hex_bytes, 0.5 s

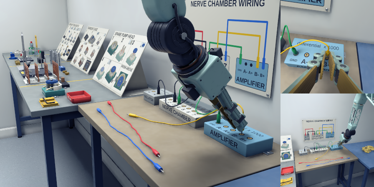R 270 321 847, 59 75 30, 44 1 -90, 10. Camera 405, 0 27 96, 100 1 0

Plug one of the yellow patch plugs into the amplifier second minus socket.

7618038B8800800800FFF
